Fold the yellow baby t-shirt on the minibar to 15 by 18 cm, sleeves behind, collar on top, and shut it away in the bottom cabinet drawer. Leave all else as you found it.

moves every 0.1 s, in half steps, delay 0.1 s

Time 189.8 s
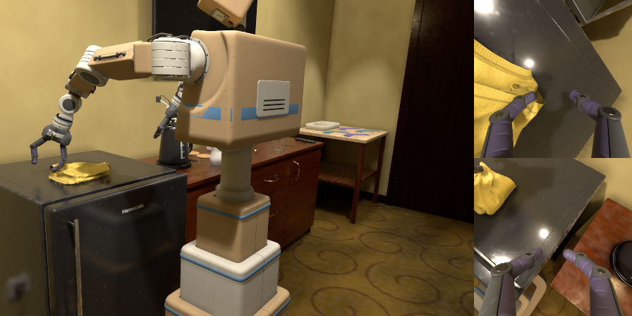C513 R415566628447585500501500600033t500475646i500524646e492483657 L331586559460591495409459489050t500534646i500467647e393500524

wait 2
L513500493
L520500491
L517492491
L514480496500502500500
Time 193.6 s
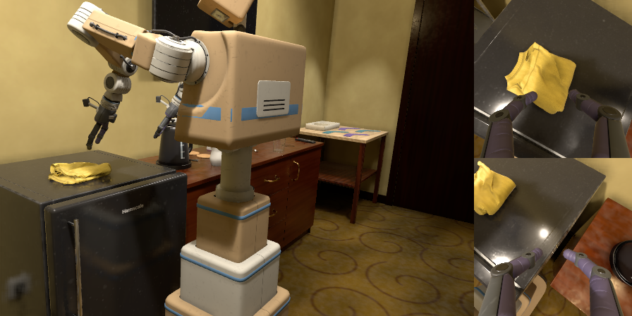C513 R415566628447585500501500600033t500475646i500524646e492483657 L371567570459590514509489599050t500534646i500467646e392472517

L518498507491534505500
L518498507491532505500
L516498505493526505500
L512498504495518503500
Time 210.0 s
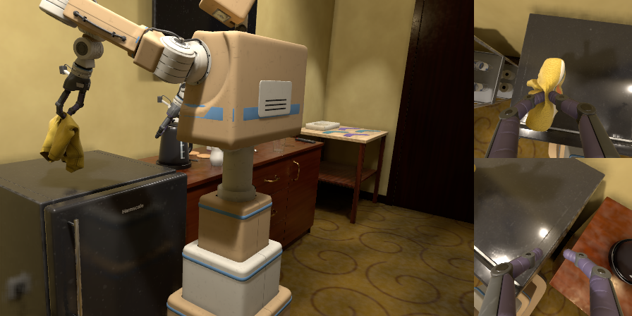C513 R417565629447585501501500600033t500475646i500524646e494483658 L357540553461590519542500591000t500500644i500483645e389463489

B489474500
B487469500
B485464500
B484461500
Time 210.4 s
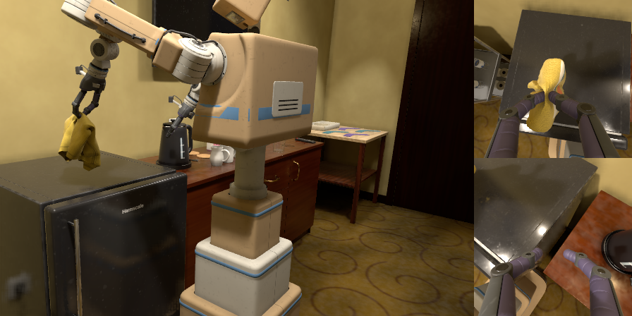C513 R428565636447585501501500600033t500475646i500524646e504483665 L368540560461590518542500591000t500500644i500483645e398463495

B482457499
B480451499
B479449500
B478446500
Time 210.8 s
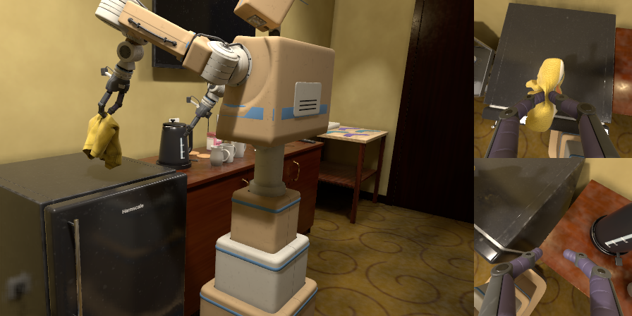C513 R446565647447585501502500600033t500475646i500524646e521483675 L386540571461590519542500591000t500500644i500483645e415463506

B476444500
B475442500
B475439499
B475438499
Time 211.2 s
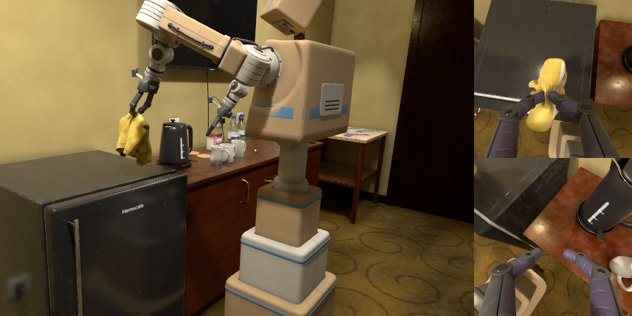C513 R469565661447585501501500600033t500475646i500524646e543483689 L409540585461590518542500591000t500500644i500483645e438463519

B473436500
B473436500
B474437500
B474438500
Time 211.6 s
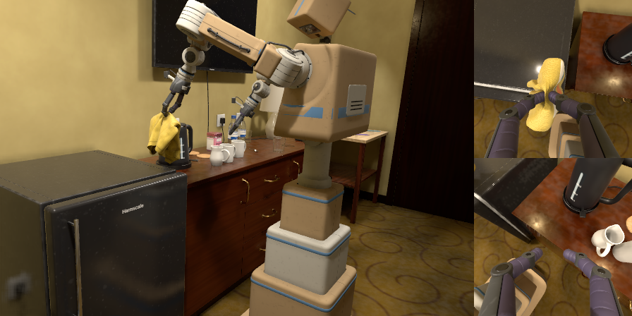C513 R494565677447585501502500600033t500475646i500524646e568483705 L434540602460590518542500591000t500500644i500483645e462463535

B473436499
B474438499
B475440500
B476443500
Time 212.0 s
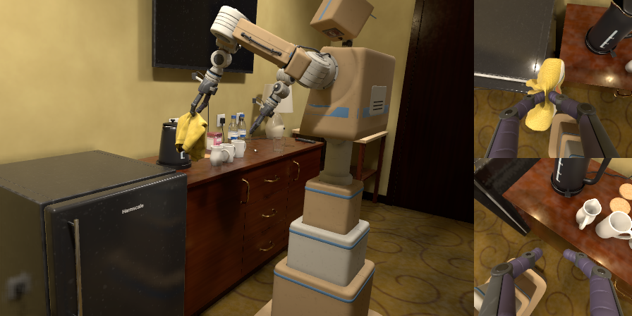C513 R519566693447585501502500600033t500475646i500524646e593483720 L458540617461590519542500591000t500500644i500483645e487464551

B478447500
B479449500
B480453499
B482457499
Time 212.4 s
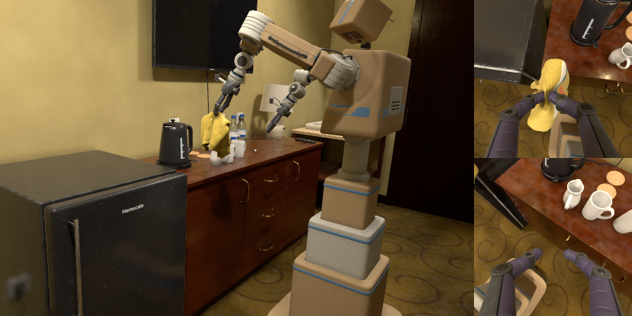C513 R540566706447585501502500600033t500475646i500524646e614483734 L479540630461590518542500591000t500500644i500483645e508464564

B484460500
B486465500
B487469500
B489474500
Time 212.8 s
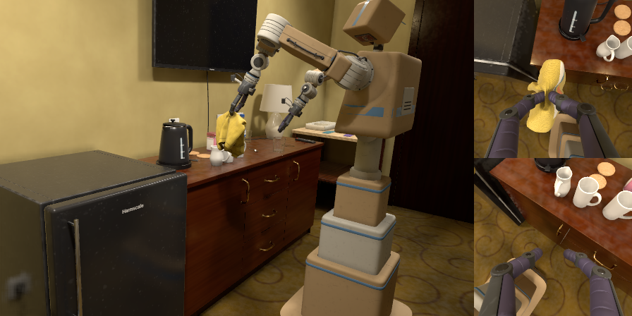C513 R555566715447585501502500600033t500475646i500524646e630483743 L494540640461590519542500591000t500500644i500483645e524464575

B491480500
B493484500
B496490500
B498495500
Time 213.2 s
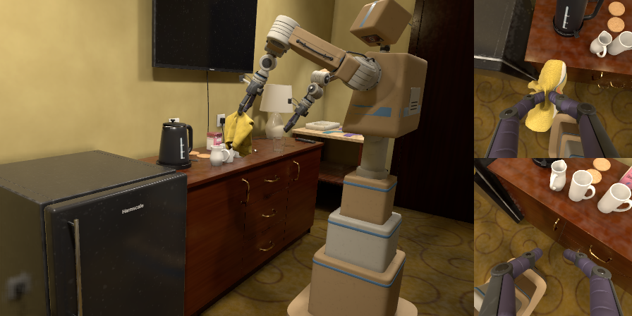C513 R563565720447585501502500600033t500475646i500524646e639483749 L502540644460590519542500591000t500500644i500483645e533464580

hold
hold
hold
hold
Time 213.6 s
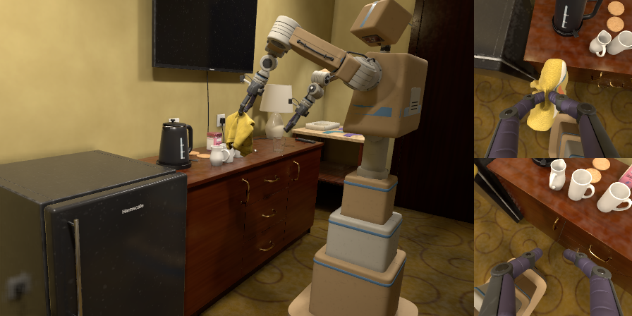C513 R563566720447585501502500600033t500475646i500524646e640483749 L502540645461590519542500591000t500500644i500483645e534464581

hold
hold
hold
hold
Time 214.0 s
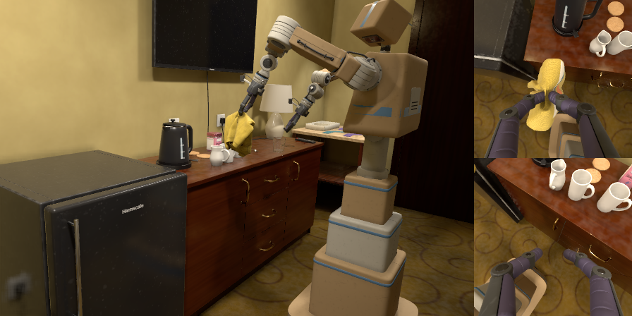C513 R563565720447585501502500600033t500475646i500524646e640483749 L502540645461590519542500591000t500500644i500483645e534464580

hold
hold
hold
hold
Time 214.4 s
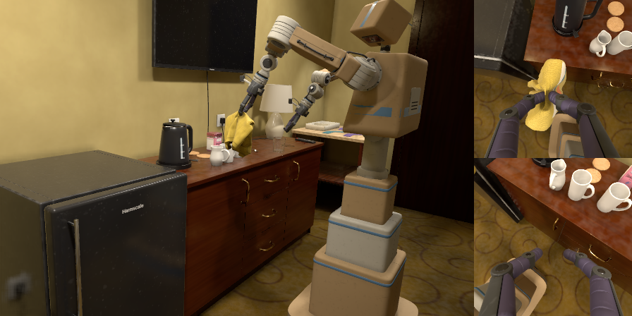C513 R563565720447585501502500600033t500475646i500524646e640483749 L502540645461590519542500591000t500500644i500483645e534464580

hold
hold
hold
hold
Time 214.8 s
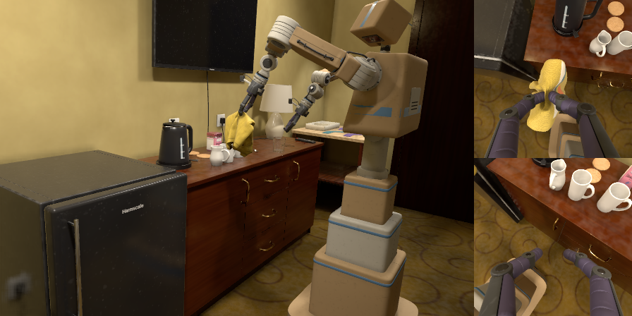C513 R563565720447585501502500600033t500475646i500524646e640483749 L502540645461590519542500591000t500500644i500483645e534464580

hold
hold
hold
hold
